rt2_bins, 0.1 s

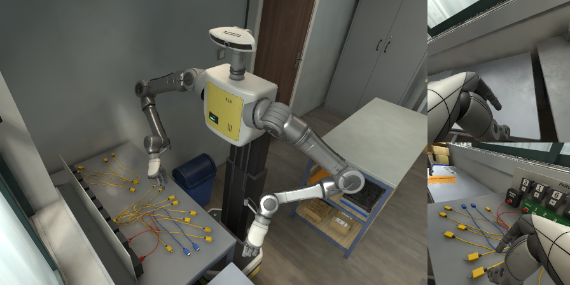R 349 -172 104, -23 33 -92, 82 57 0, 17, tips 15 27 134, 17 74 135, 7 47 80, -11 43 71. L 301 369 117, 9 -15 -98, -86 -50 0, 18, tips 15 -27 135, 16 -75 136, 7 -47 80, -11 -43 72. Base. Camera 845 701 1146, -55 -57 -61, -74 67 4

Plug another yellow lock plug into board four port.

0 129 134 127 130 129 143 212 128 128 128 128 128 128 128 128 128 128 128 128 128 128 128 128 128 128 211 128 128 128 128 128 128 128 128 128 128 128 128 128 128 128
